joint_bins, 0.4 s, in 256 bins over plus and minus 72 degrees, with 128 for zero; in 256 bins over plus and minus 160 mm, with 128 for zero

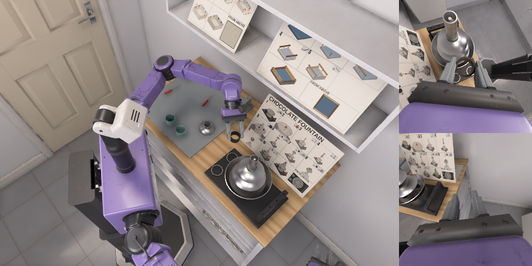R joints 111 65 64 65 135 66 -88, 660 -404 255, 55 64 -53, 76 -65 0, 31. L joints 101 53 96 102 102 87 -70, 484 93 297, -4 -65 -76, -100 6 0, 43. Torso joints 777. Base. Camera 200 -490 1325, 12 52 -85, 98 -22 0

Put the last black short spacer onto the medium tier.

128 128 128 128 128 128 128 85 134 100 128 108 123 122 149 89 128 128 128 128
